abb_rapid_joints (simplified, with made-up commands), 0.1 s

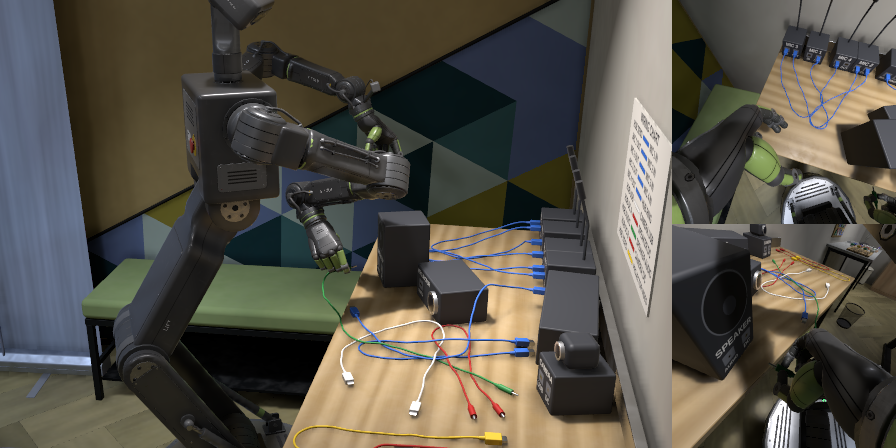R joints 69 -3 -120 109 -110 115 51, 277 -66 24, 42 -9 -91, -17 -99 2, 0, tips 19 34 106, 19 54 109, 6 45 63, -10 43 56, -22 42 51. L joints 109 61 -116 114 -88 45 -109, 456 168 218, -25 -55 -80, -94 -7 34, 70, tips 15 -4 124, 24 -90 126, 7 -90 125, -10 -40 66, -21 -39 60. Torso joints 459. Base. Camera -277 -1715 794, 29 89 -35, 95 -31 0
T_ROB_R: MoveAbsJ [69.2,-2.9,-120.4,108.8,-110.4,114.9,51.2], v10, fine, tool0;
T_ROB_R: g_MoveTo 0.0;
T_ROB_R: Set_thumb [18.5,34.4,106.2];
T_ROB_R: Set_index [18.8,53.7,108.6];
T_ROB_R: Set_middle [6.3,45.2,62.7];
T_ROB_R: Set_ring [-9.7,43.4,55.6];
T_ROB_R: Set_little [-21.7,41.8,50.9];
T_ROB_L: MoveAbsJ [109.0,60.6,-116.3,113.9,-87.6,45.2,-108.6], v10, fine, tool0;
T_ROB_L: g_MoveTo 70.3;
T_ROB_L: Set_thumb [14.7,-4.2,124.3];
T_ROB_L: Set_index [23.6,-89.6,125.6];
T_ROB_L: Set_middle [6.7,-89.5,125.5];
T_ROB_L: Set_ring [-9.8,-40.3,66.4];
T_ROB_L: Set_little [-20.8,-39.2,59.7];
Set_torso [459.3];
Set_base [0.0,0.0,0.0];

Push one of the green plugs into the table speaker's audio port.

T_ROB_R: MoveAbsJ [69.2,-2.9,-120.4,108.9,-110.4,114.9,51.3], v10, fine, tool0;
T_ROB_R: Set_thumb [19.1,40.5,102.2];
T_ROB_R: Set_index [20.6,45.1,103.5];
T_ROB_R: Set_middle [6.3,45.1,62.8];
T_ROB_R: Set_ring [-9.9,42.9,55.4];
T_ROB_R: Set_little [-21.1,41.0,51.5];
T_ROB_L: MoveAbsJ [102.1,50.2,-112.1,104.0,-77.3,43.9,-124.4], v500, fine, tool0;
T_ROB_L: Set_thumb [14.7,-4.3,124.4];
T_ROB_L: Set_index [23.5,-89.8,125.6];
T_ROB_L: Set_middle [6.6,-89.7,125.5];
T_ROB_L: Set_ring [-9.9,-40.4,65.9];
T_ROB_L: Set_little [-21.4,-39.3,59.7];
